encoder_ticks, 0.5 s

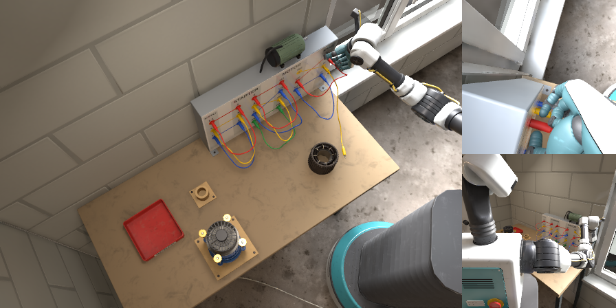R joints 40 43 74 31 -97 141, 547 -584 218, 77 13 -62, -51 -45 -73, 11, tips 17 28 106, 17 66 108, 7 44 74, -10 40 66, -21 39 62. Torso joints 422. Base. Camera 642 347 1418, 13 -37 -92, -97 -23 -5
2507,2540,2888,2397,939,3652,11,17,28,106,17,66,108,7,44,74,-10,40,66,-21,39,62,422,0,0,2048

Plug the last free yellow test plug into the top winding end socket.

2417,2618,3023,2500,908,3725,11,17,28,106,17,66,107,7,44,74,-10,40,66,-21,39,60,422,0,0,2048
